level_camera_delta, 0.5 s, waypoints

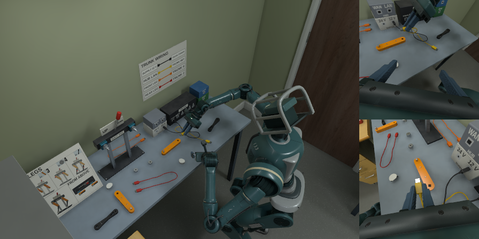R 23 1335 1243, -55 74 -37, -56 0 83, 16. L 124 1297 1040, -12 64 76, 99 8 9, 110. Base. Camera 1443, 0 70 71, 100 1 0

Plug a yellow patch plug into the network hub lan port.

R455494528500569500484 L500500500 B500500500
